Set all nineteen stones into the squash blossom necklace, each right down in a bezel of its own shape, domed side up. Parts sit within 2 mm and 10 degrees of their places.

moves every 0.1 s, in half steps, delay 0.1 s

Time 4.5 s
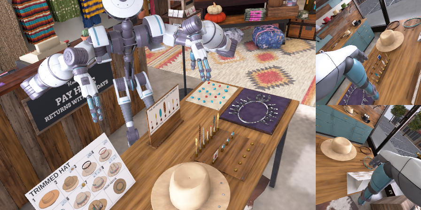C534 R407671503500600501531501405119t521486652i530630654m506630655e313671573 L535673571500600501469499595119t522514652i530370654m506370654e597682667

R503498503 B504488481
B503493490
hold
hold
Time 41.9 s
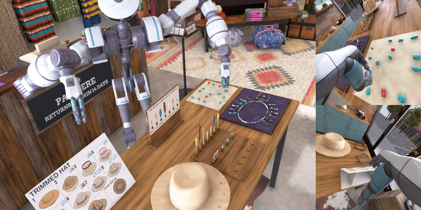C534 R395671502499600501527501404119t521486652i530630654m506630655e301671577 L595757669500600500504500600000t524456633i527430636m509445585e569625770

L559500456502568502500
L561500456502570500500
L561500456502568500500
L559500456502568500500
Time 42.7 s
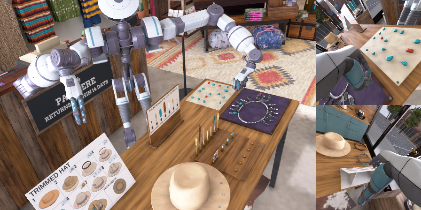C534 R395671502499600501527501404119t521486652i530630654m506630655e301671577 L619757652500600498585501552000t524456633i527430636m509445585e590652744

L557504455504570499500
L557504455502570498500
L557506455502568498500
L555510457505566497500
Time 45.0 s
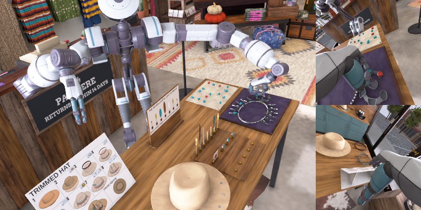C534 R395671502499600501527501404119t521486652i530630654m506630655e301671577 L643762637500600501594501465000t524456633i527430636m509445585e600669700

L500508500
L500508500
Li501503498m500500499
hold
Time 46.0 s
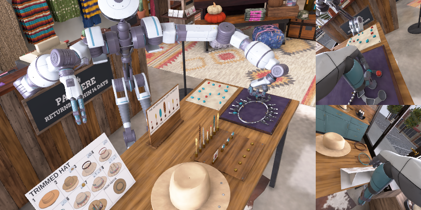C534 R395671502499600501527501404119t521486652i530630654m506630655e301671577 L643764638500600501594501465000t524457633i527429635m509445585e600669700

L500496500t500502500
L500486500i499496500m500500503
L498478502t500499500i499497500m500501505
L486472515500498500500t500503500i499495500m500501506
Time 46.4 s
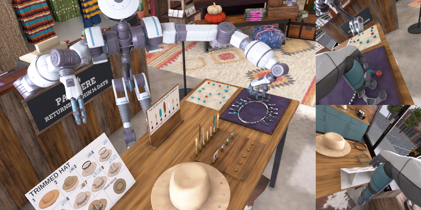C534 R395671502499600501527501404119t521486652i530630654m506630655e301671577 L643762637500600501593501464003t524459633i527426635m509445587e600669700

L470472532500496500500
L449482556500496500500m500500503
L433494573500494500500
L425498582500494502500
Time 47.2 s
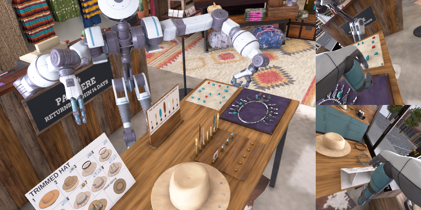C534 R395671502499600501527501404119t521486652i530630654m506630655e301671577 L619757662501600500596499471007t524461633i526422635m509446592e595655733

L425518582499494504500
L439522564499494504500
L458522544
L479516522500498502500
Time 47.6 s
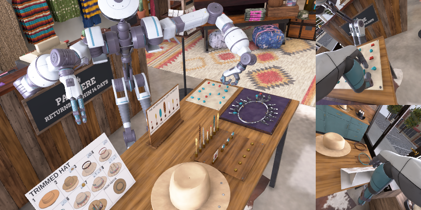C534 R395671502499600501527501404119t521486652i530630654m506630655e301671577 L604761677500600500597500475007t524461633i526422635m509446592e588648748

hold
hold
hold
hold
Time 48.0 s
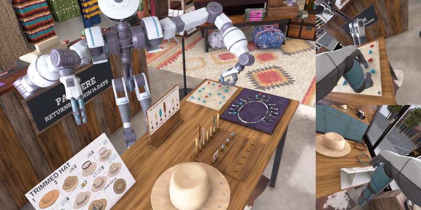C534 R395671502499600501527501404119t521486652i530630654m506630655e301671577 L603762679499600500597500475007t524461633i526422635m509446592e587647750

hold
hold
L498498500
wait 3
L502508509
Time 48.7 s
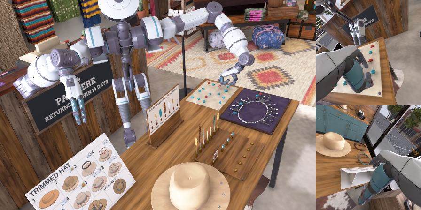C534 R395671502499600501527501404119t521486652i530630654m506630655e301671577 L602762679499600500597501475007t524461633i526422635m509446592e587647750

L505516515
L503518515
L502518509t500497500i500502500e500506502
L501514504t500494500i501505500
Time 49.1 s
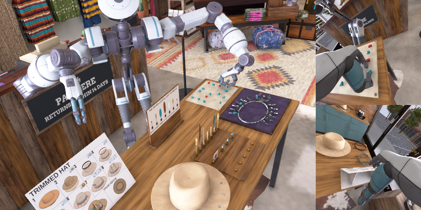C534 R395671502499600501527501404119t521486652i530630654m506630655e301671577 L603765681499600500597501475007t524461633i526422635m509446592e587647750

L502510500
Li501505500
Lt500498500i500505500
Lt500502500i499500500
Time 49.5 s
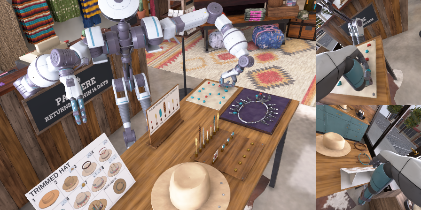C534 R395671502499600501527501404119t521486652i530630654m506630655e301671577 L603767681499600500597501475000t524456633i527427635m509446592e588648749

Lt500500499i500501499m500500498
Lm500500496
Lt500497499i500503499
L500498500m500500496
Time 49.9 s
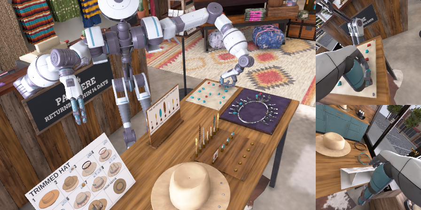C534 R395671502499600501527501404119t521486652i530630654m506630655e301671577 L603767681499600500597501475000t524457633i527428635m509446590e588648749

L500488500m500500496
L500476498500498500500t500498499
L512458484500486500500
L526448467500472500500
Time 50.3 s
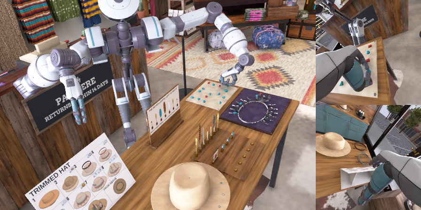C534 R395671502499600501527501404119t521486652i530630654m506630655e301671577 L603763681499600500597501477000t524457633i527428635m509446585e587647750

L545464444500452500500
L557488425500434500500
L566502414500426502500
L568502413498424500500
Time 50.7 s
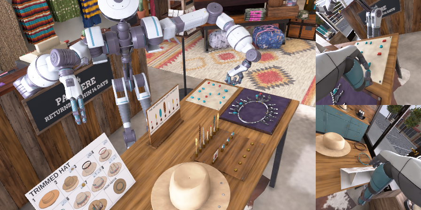C534 R395671502499600501527501404119t521486652i530630654m506630655e301671577 L613757668499600501599501515000t524457633i527429635m509446585e588648749

L568500413498424498500
L566498414498424498500t501497499e511518478
L566500414498426498500e508518481
L566500412497424497500
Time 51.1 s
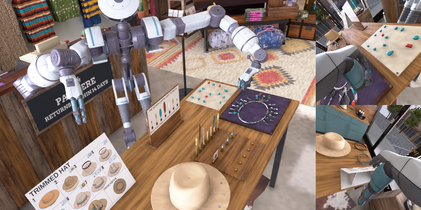C534 R395671502499600501527501404119t521486652i530630654m506630655e301671577 L627757650499600501577500564000t524457633i527429635m509446585e591652742

L566502412497424497500m500499499
L566502412497424497500
L566500412498424498500
L566500414499426496500
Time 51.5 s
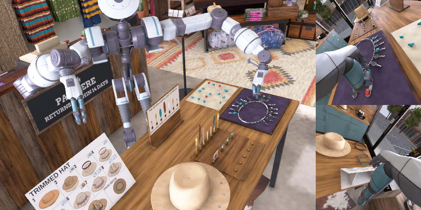C534 R395671502499600501527501404119t521486652i530630654m506630655e301671577 L642757632498600501533500595000t524457633i527429635m509445584e593655736

L563502420499430496500
L557504425499434496500
L549504433497444495500
L538504447497456495500
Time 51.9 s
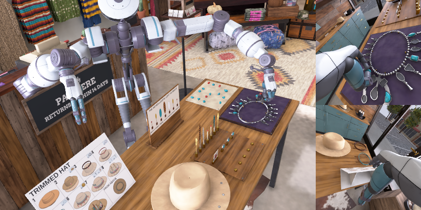C534 R395671502499600501527501404119t521486652i530630654m506630655e301671577 L654758616498600501484498599000t524457633i527429635m509445584e596657728

L524502466497472495500
hold
L502502498498496498500
hold
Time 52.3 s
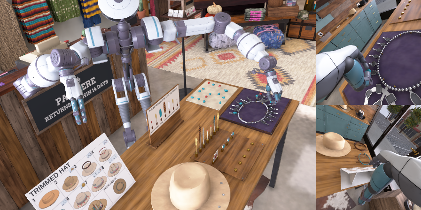C534 R395671502499600501527501404119t521486652i530630654m506630655e301671577 L659758610499600500468500595000t524457633i527429635m509445584e597659724

hold
L495506497
L487514495500498500500
L484518497
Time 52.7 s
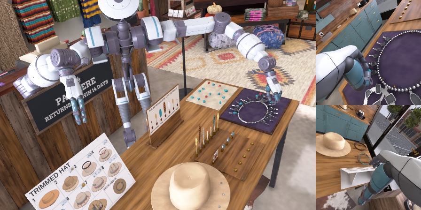C534 R395671502499600501527501404119t521486652i530630654m506630655e301671577 L658759610500600500467500594000t524457633i527429635m509445584e597659724

L490518498
L496514499
L498512500
L500508500
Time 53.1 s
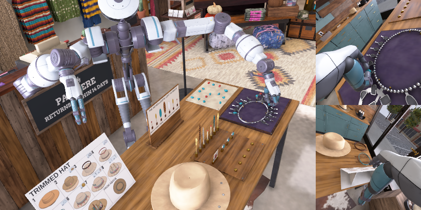C534 R395671502499600501527501404119t521486652i530630654m506630655e301671577 L656762609499600500466500594000t524457633i527429635m509445584e597660723

L500508500
L500506502
hold
hold
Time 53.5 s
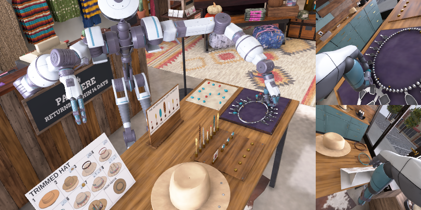C534 R395671502499600501527501404119t521486652i530630654m506630655e301671577 L656763610499600500466500594000t524457634i527429635m509445584e597660723

hold
Lt500498499i500502499m500500501
Lt500499500i500501500
Lt500501500i500499500m500500499
Lm500500499
L500498498
Lt500503500i499496500m500500503
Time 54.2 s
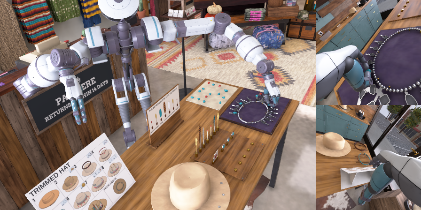C534 R395671502499600501527501404119t521486652i530630654m506630655e301671577 L656764610499600500466500594001t524458634i527428635m509445584e597660723

L500494500t500501500m500501506
L500488502m500501506
L497480503i500499500m500500505
L481474512500508500500t500504500i500496500
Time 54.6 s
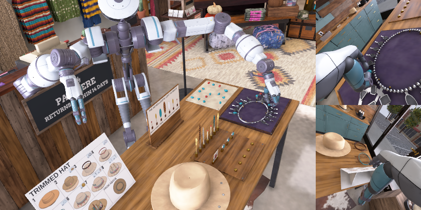C534 R395671502499600501527501404119t521486652i530630654m506630655e301671577 L656762610499600500466500594004t524459634i526424635m509446590e597660723

L458472526500518500500m500500502
L427480543500530500500
L403492561500540500500e479472569
L389500568500546502500
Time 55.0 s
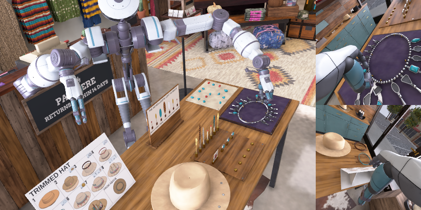C534 R395671502499600501527501404119t521486652i530630654m506630655e301671577 L645757616500600500481500598009t524463633i526421635m509446592e595655731

L387500567500546502500
L389502568502546502500
L389502568501546504500
L387502565501548504500
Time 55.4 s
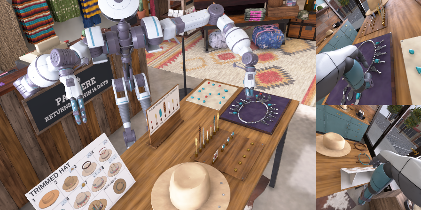C534 R395671502499600501527501404119t521486652i530630654m506630655e301671577 L622757630501600500514500599010t524463633i526420635m509446592e590649745

L387502567502548502500
L389502568502546502500e473494549
L389500568501546504500e470496551
L389500568501548504500
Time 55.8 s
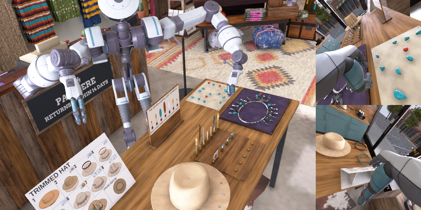C534 R395671502499600501527501404119t521486652i530630654m506630655e301671577 L598757644501600499546500589010t524463633i526420635m509446592e584646756

L389502568502548502500
L389500566502546502500
L387502567502546502500
L387508567502546502500
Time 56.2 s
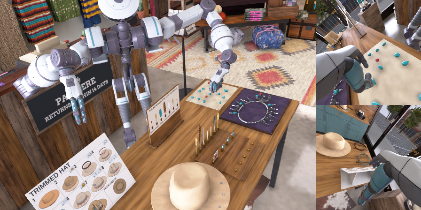C534 R395671502499600501527501404119t521486652i530630654m506630655e301672577 L575757658501600499572500569010t524463633i526420635m509446592e578644765

L391516566502546502500
L415522553502538502500
L441524536503526503500e505502497
L469518518503514503500
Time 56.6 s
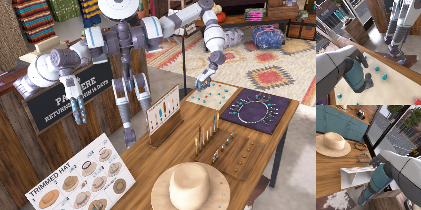C534 R394671502499600501527501404119t521486652i530630654m506630655e301672577 L555760670501600499589500545010t524463633i526420635m509446592e574640769

L489508506
hold
hold
L496506507
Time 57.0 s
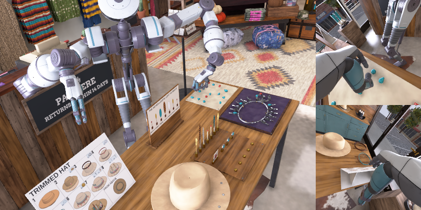C534 R395671502499600501527501404119t521486652i530630654m506630655e301671577 L553762671500600500591500542010t524463633i526420635m509446592e575641768

L493516513
L493520513
L496518509t500496500i500502500
L499514506t500493500i500505500
